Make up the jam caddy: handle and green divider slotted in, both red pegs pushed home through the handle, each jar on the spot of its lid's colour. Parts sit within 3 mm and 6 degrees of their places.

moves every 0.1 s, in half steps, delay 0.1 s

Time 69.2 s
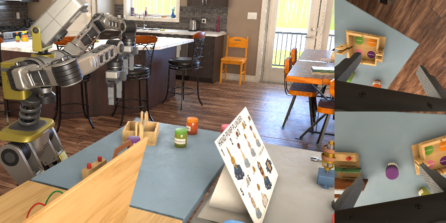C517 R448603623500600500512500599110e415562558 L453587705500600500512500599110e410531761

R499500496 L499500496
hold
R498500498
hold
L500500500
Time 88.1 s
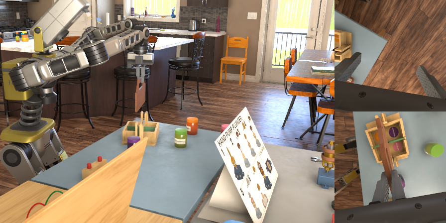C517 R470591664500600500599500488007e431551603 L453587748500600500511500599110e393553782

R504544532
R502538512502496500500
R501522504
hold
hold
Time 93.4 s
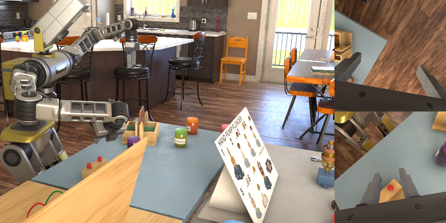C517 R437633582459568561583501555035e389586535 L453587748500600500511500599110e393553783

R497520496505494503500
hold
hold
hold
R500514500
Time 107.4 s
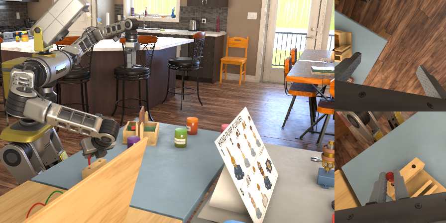C517 R429637565456566561581499559015e384581533 L453587748500600500511500599110e393553783

R510488588493494475500
R513502604490494469500
R514506609489492467500e511492502
R514506609489490467500e526488507
R514506609489492467500
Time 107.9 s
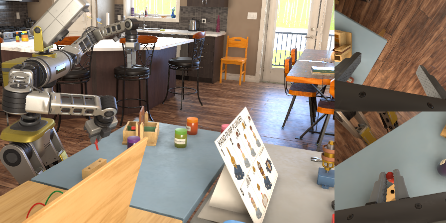C517 R431633588470580552574486565015e382578532 L453587748500600500511500599110e393553783

R516506611491492465500
R516506611491492465500
R514504609489492467500
R516504609489492467500
R516504611489490467500e589484555
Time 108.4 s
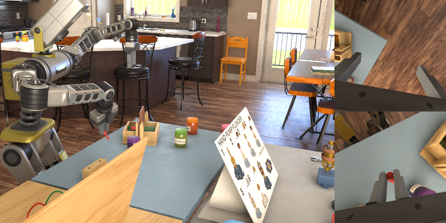C517 R435635618492591541562472573015e396577538 L453587748500600500511500599110e393553782

R516504611489490466500e594484571
R516504611489492466500e596488589
R515502611489492467500
R515502611489492467500
R516504609489492466500
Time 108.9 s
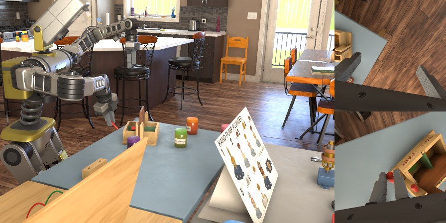C517 R439635648517593532545464581015e421574559 L453587748500600500511500599110e393552783

R516502611489490466500
R516500611489490467500e544492638
R516500609489492467500e529490641
R518502607489492466500
R523504602489490466500
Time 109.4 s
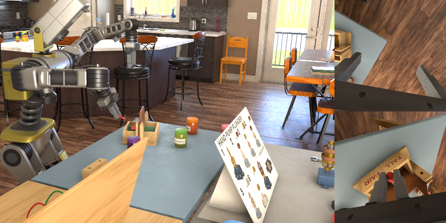C517 R443636677542587525527461588015e435573595 L453587748500600500511500599110e393553782

R535514581489490467500
R548524554490492469500
R548526527491494475500
R538524508494496483500
R522514500
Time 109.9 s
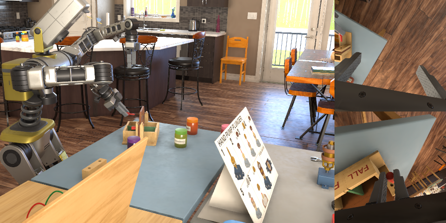C517 R452640696564574522509465593015e434574619 L453587748500600500511500599110e393553782

hold
R502500498498500500500
hold
hold
R507500494
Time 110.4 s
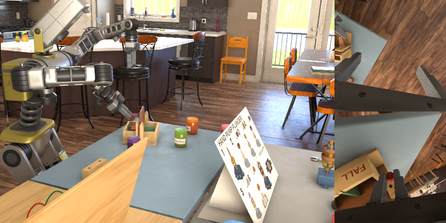C517 R455642696566572521507466594015e434575620 L453587748500600500511500599110e393553782

R512500487
R513502485500498500500
R514502487
R516500491
R518500496
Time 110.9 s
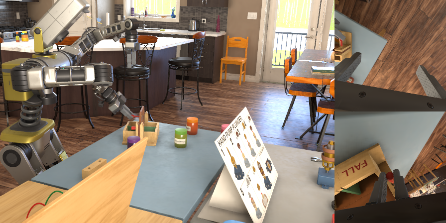C517 R458642694566572522506466594015e435574617 L453587748500600500511500599110e393553782

R518500498
R520500498
R526500497
R526500497
R522500498
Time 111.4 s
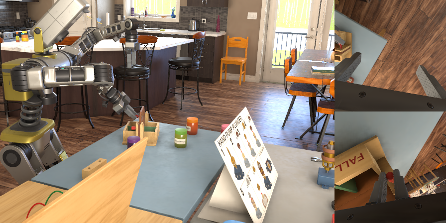C517 R463642693566572522506466594015e435574615 L453587748500600500511500599110e393553782

R518500498
R510500500
hold
hold
R500500500500500498513
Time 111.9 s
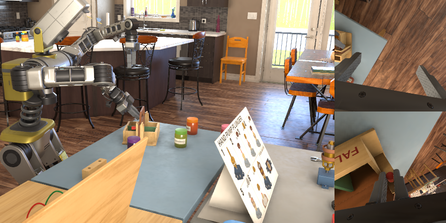C517 R467642693566572522506466594015e435574614 L453587748500600500511500599110e393553782

hold
hold
hold
R494494499
R485484495
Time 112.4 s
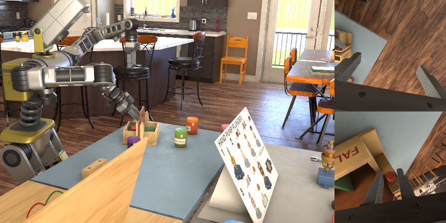C517 R467642693566572521506466594028e435574614 L453587748500600500511500599110e393553782

R469464490
R450444484
R440432477
R441428473500500502500
R463434467498498502512
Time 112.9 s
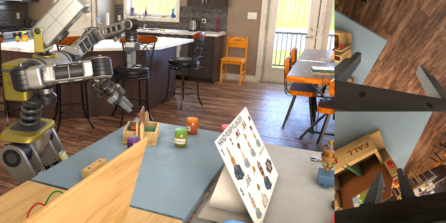C517 R455629688566572522506466594028e435567611 L453587748500600500511500599110e393553782

R496446462495498503500
R536462454491496506517
R567478450489494506500
R587486446489494506516
R593490446489494506500
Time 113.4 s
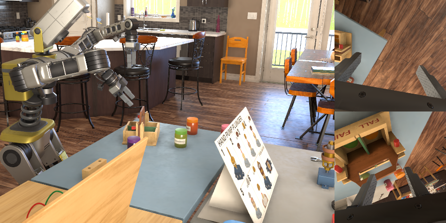C517 R462618677562576519503473596070e433558598 L453587748500600500511500599110e393553782

R593490446489494506512
R593490446489494506500
R593490446489494506500
R593492446489494506500
R593492444489494506500
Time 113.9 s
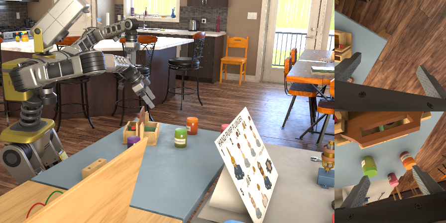C517 R487615662556581515499483598084e432558588 L453587748500600500511500599110e393553782

R593490444489492506500
R589500447489492506500
R586520452487492507500
R571544459485492507500
R549568470487492507500
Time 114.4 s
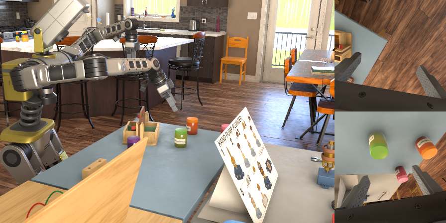C517 R512617648549586509494493600084e433563591 L453587748500600500511500599110e393553782

R529570482489494506500
R513556493493496504500
R502534500494498501500
R500516498
hold
